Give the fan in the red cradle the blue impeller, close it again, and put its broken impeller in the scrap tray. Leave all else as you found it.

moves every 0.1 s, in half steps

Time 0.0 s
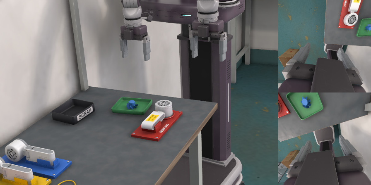C523 R486651685500600499416500554094e489530710 L550638630500600501416500554094e561522667

R500498502 L500498502
B501505499
B503517496
B506532493
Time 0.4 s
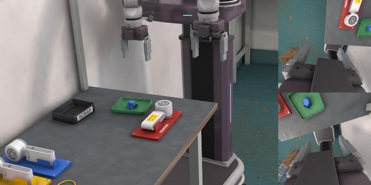C523 R488651683500600499416501555094e491530708 L551638628501600501416500555094e563522664

B508544490
B510551488
B511553488
B509548489
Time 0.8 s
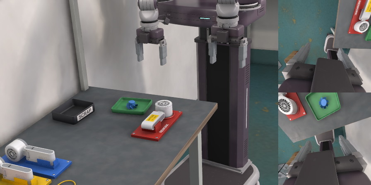C523 R501651670499600500418500557094e505530695 L563639613500600501418499557094e575522649

B507537491
B504522495
hold
hold
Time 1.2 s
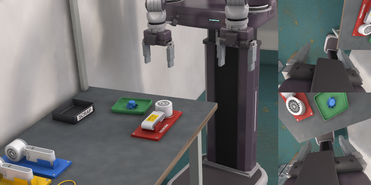C523 R507651663499600500419500559094e511529688 L569638605500600501419499559094e582522641

hold
hold
hold
hold
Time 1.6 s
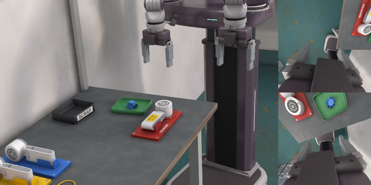C523 R507651664500600500419500559094e511530688 L568638606500600501419500559094e581522641

hold
hold
hold
hold
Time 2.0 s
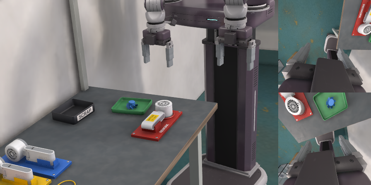C523 R507651663500600500419500559094e512530688 L568638606500600501419500559094e582522641

R482504497 L479508509500512500484
R462508492 L455518516500528500500
R437516487 L429528524500544500500
R417522481 L408534531498556502500
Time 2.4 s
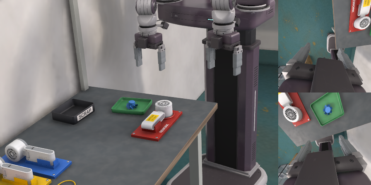C523 R500653661500600500419500559094e506532687 L560642608501600501432500573094e575525640

R407524481 L400538535498562502500
R407522481 L400540535500562502500
R407522481 L400540535500562502500
R411522479 L400540535500562502500
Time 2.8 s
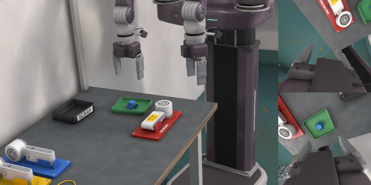C523 R477659655500600500419500559094e493540685 L535652616501600500477500597078e560533641

R429518484500502500500 L400540535500564502500
R452512491 L402540535500562502500
R476504495498500502500 L406546533500560502500
L416554529500554502500
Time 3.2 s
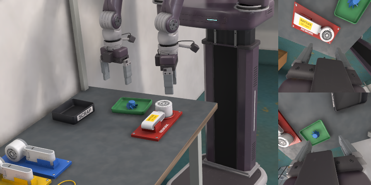C523 R467661653500600500419501559094e486545684 L514662622502600500523500597078e546544645

L443554519500536504500
L471548510500518504500
L492530504500508502500
hold
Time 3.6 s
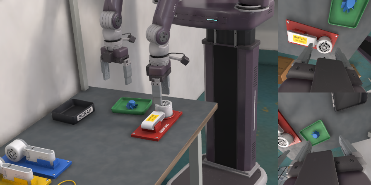C523 R468661653500600500419500559094e486545684 L508671624501600500536500593078e539554646

L502498500
hold
hold
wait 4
R504496502 L504496502
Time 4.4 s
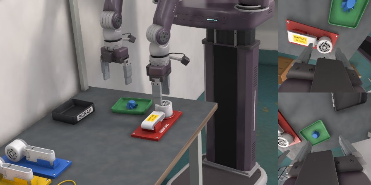C523 R468661653500600500419500559094e486545684 L508671624500600500536500593078e539554645

hold
hold
hold
L506520500
L510538499
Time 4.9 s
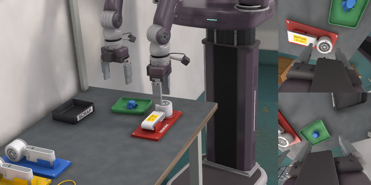C523 R468661653500600500419500559094e486545684 L509672624500600500535500593078e539555645

L508530498
L504510500
hold
L502498502
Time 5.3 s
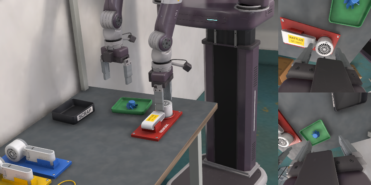C523 R468661653500600500419500559094e486545684 L510677624500600500535500594078e538558644

hold
L502500500500500500460
L502500500500500500460
L502498502500500502460
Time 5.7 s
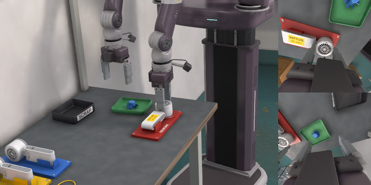C523 R468661653500600500419500559094e486545684 L510677624500600500535500594059e538558644

L502498502500500500490
L502498502500476500490
L500498502500430502490
L502498502500398502500
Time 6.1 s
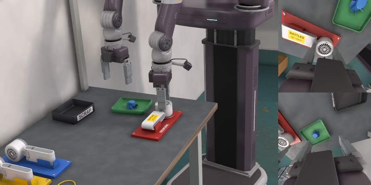C523 R468661653500600500419500559094e486545684 L510677624500600500513500599059e538558644

L502498500500388500500
L502498500502388500500
L500498500502390502500
L502498500500390502500
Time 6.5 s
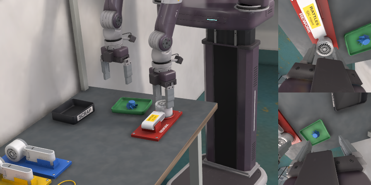C523 R468661653500600500419500559094e486545684 L510677624500600500443500582059e539558644

L502500500500388502500
L502500502500390502500
L502500502502390500500
L502500500502390502500
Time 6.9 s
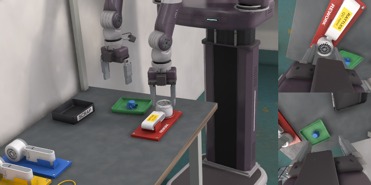C523 R468661653500600500419500559094e486545684 L510676624501600500400501503059e538558644

L502500500500390502500
L502500500500388502500
L504502500500388502500
L504502500500388502500
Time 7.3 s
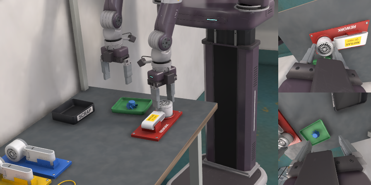C523 R468661653500600500419500559094e486545684 L509676624500600500431500428059e539558644

L504502502500390502500
L504496502500416500500
R502498500 L504482502500458500500
L504470502
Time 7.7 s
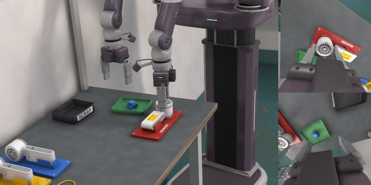C523 R468661653500600500419500559094e486545684 L510676624500600500482500402059e539557645

L502464502
L502472502
hold
hold
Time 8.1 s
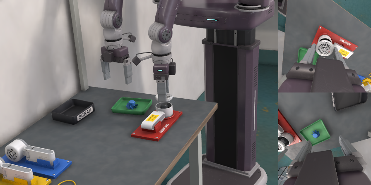C523 R468661653500600500419500559094e486545684 L510670624500600500484500401059e540553646

hold
L502498500
hold
hold
hold
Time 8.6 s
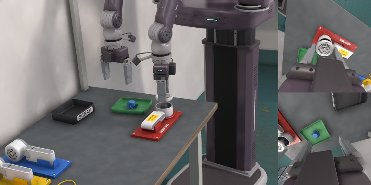C523 R468661653500600500419500559094e486545684 L510670624500600500483500401059e540553645

L509498515500514500500
L518498529500532500500
L527498548500552500500
L537498560500566500500
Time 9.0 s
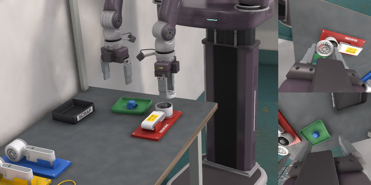C523 R468661653500600500419500559094e486545684 L514670632500600500455500410059e541550648

L540500566500574500500
L540506566500574500500
L537528560500566498500
L531552550500556498500
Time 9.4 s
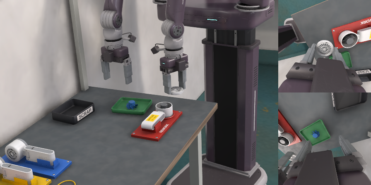C523 R468661653500600500419500559094e486545684 L522674645500600500417500445059e540548654

L518568531502534500500
L507570512500514502500
L504554502
L502534500500500500500
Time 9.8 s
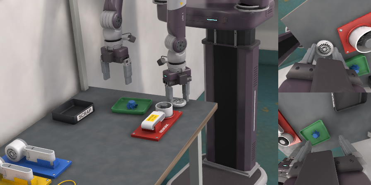C523 R468661653500600500419500559094e486545684 L524686648500600500411500455059e536560654

L502514500
L502502502
hold
hold
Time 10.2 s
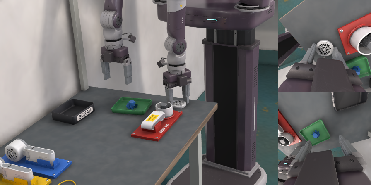C523 R468661653500600500419500559094e486545684 L524688648501600500411501455059e535562654

L502502502500498502520
hold
L502500502500500500500
hold
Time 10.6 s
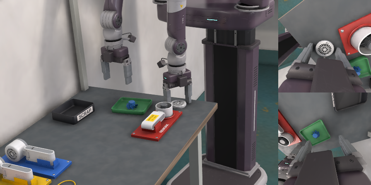C523 R468661653500600500419500559094e486545684 L524689648500600500411500454079e535562654

L500484500
L502462500
R506498498500500500460 L498448494502504504500
R517500491500498500460 L493446482503512510500
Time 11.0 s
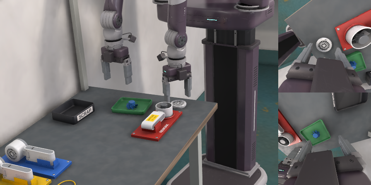C523 R469661653500600500419500559076e487545684 L523680647498600501410499457079e538556654

R523500485500496500460 L489448475505518514500
R529502482500496500477 L488452469507522516460
R544504468500496500500 L479470453509534527460
R561504455500494500500 L467486436510546539460
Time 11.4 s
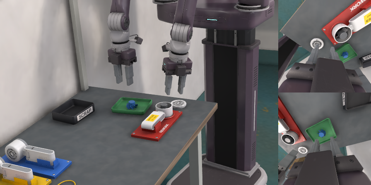C523 R476662647500600500417500556038e491546681 L518673638482598509404484476039e551552652

R573506446500490500500 L460492422507554550462
R581506440500490500500 L457494414503558558500
R583508438500490500500 L455496409497558564500
R585508439498490500500 L455496411492554566500
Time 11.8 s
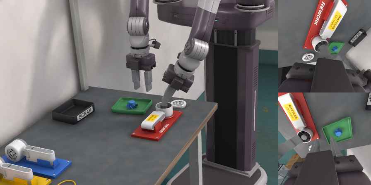C523 R494664634499600501413499550038e502550674 L508672619449582525418444514000e564567641

R573510448498492498500 L466500432493540556500
R556512461498494498500 L482508461496522538500
R546516470498494498500 L489514481499512526500e502542464
R539518474498494500500 L493514490499508520500e485514449
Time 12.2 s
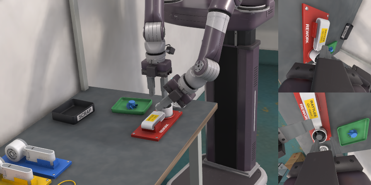C523 R506667625500600500411500545038e511556669 L504673610433566534440425527000e567582631

R529528480500496500500 L496510496499504512500e484498457
R517536489
R506526498
hold
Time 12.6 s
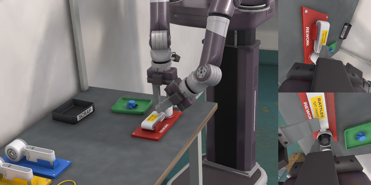C523 R509673622500600501410499544038e514563666 L504674609431564534443423528000e565582626

hold
hold
R500498502 L500498502
hold
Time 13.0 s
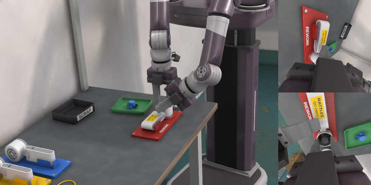C523 R509673623500600500410500544038e514563666 L504674609431564534443423528000e565582626

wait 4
R498498504 L498498504
hold
hold
hold
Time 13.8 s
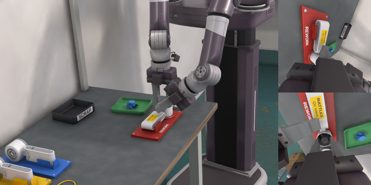C523 R509673623500600500410500544038e513562666 L504674610431564534443423528000e565582626

R498504502 L492504508
R498508502 L485512511
R498506504 L487512509
R500504504 L492508508
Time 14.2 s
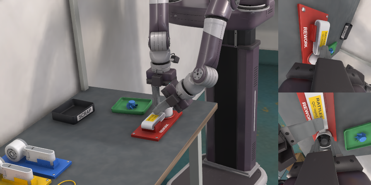C523 R509675623500600500410500544038e513564666 L501677611431564534443423528000e563584627

hold
R500500502 L500502504
R500498502498500500462
hold
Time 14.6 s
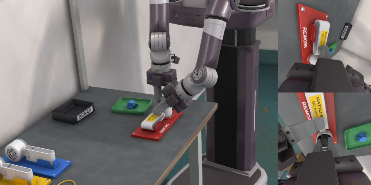C523 R509675623500600500410500544023e513564666 L501677611431564534443423528000e563584627

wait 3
R498494502 L500506504
R498488502 L498512506
R500478502 L496516506
R500464502
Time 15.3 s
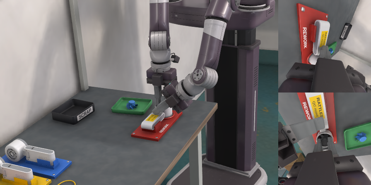C523 R509673623500600499410500544022e513562666 L501677611430563534444422528000e563585627

R498464500 L508500500
R496464498 L518482495
R498476502 L516478493
R502488504
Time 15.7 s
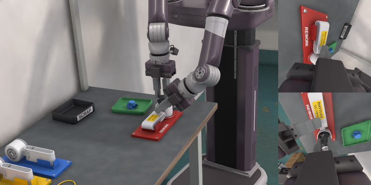C523 R508666622500600500410500545022e513557668 L503674610431564534443423528000e565582626

hold
hold
hold
hold
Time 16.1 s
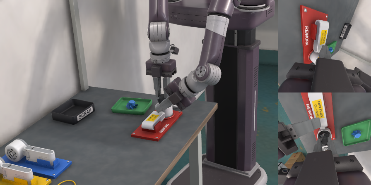C523 R509666623500600500410500544022e513557668 L504674610431564534443423528000e565581626

hold
R500500502
hold
R500498502
hold
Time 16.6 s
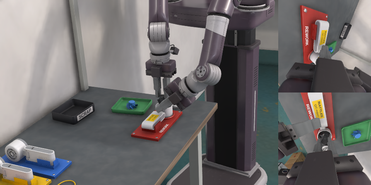C523 R509666623500600500410500544022e513557668 L504674610431564534443423528000e565581626

R500498502
R488498505
R465496510
R439494517 L508492500
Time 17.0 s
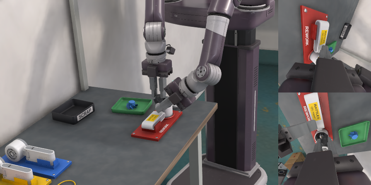C523 R505666623500600500410500544022e511557668 L504674610431564534443423528000e565581626

R413494521 L522484495498500498500
R397494524 L520480505495500490500
R390496526 L498486528489500477500
R390500528 L473492555484500467540
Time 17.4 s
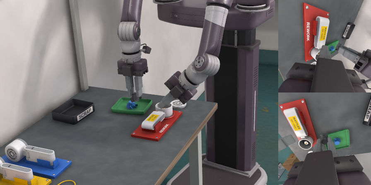C523 R482666628500600500410500544022e498556672 L506671612439573530434432532000e564574628

R390500528498500502500 L454500576480500459500
R390500528 L443504585478500455500
R390500526 L441502585478500455500
R390500526 L441500583478502457500
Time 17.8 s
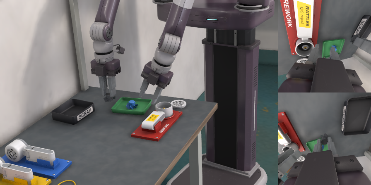C523 R457666634500600499410501544022e484560676 L493672630467593517417463541040e548562643

R393500524 L441500585480500457500
R393500524498498504500 L445504581480498459500
R393502524 L452514571480498461500
R409508521 L467524550484500471500
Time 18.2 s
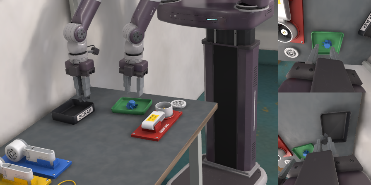C523 R434667639500600498410500544022e472568682 L482675646496600502411496544040e529563659

R437518515 L485538523491500485500
R468518506 L498536506
hold
hold
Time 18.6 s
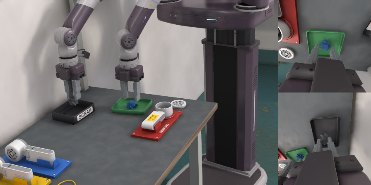C523 R427670640499600499410499544022e468575684 L480680648500600500410500545040e526571662

L504498500
R502498502
hold
hold
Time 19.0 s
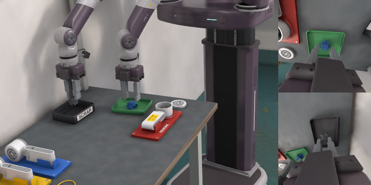C523 R427670640499600499410499544022e467575684 L480680648500600500410500545040e526571662

hold
hold
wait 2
R506496500 L504498498
hold
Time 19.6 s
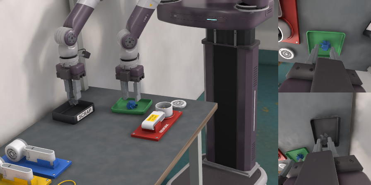C523 R427670640499600498410499544022e468575684 L481680648500600500410500544040e526571662

hold
R504496500
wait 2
L502508504
L500518508
